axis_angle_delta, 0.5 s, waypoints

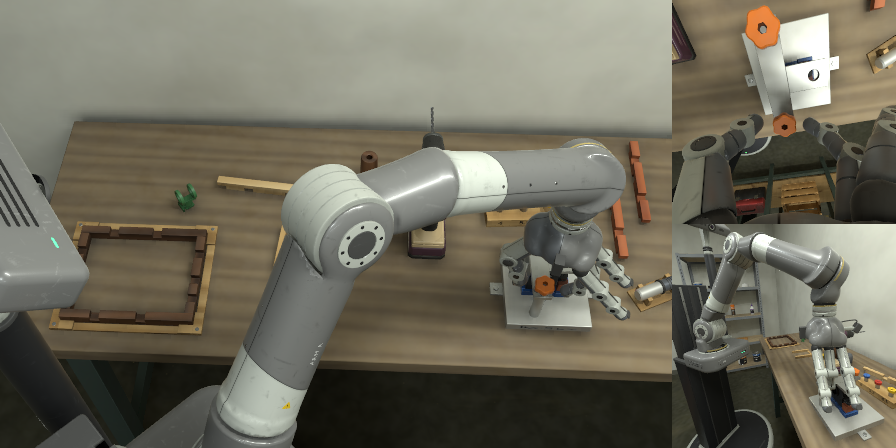R 641 -53 121, 0 0 -100, 52 -85 0, 53, tips 0 -40 176, 30 122 159, 0 36 178, -30 123 159. Base. Camera -70 -349 1282, 38 43 -82, 74 -67 -1

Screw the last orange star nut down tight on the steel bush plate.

position: 0.0 0.1 0.0; rotation: 0.00 0.00 1.00 12.5; gripper: 5.2; thumb: 0.0 0.0 0.0; index: 0.0 0.3 -0.3; middle: 0.0 0.0 0.0; ring: 0.0 0.2 -0.2
base: 0.0 0.0 0.0
